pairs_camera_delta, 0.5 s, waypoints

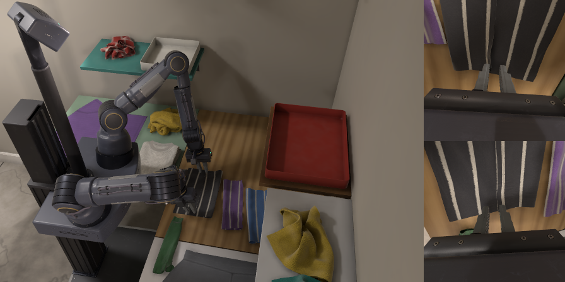R -89 294 1675, 33 71 62, 93 -13 -35, 18. L -40 134 1840, 20 72 66, -96 3 27, 18. Base. Camera 2154, -2 -71 -70

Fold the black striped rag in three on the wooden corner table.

R: position x=-15 y=-13 z=-10 rotation rx=+1.4 ry=-5.3 rz=+5.5 grip=+8 | L: position x=-16 y=-14 z=-10 rotation rx=+0.8 ry=-3.8 rz=+3.8 grip=+9 | base forward=+0 left=+0 turn_left=+0.0
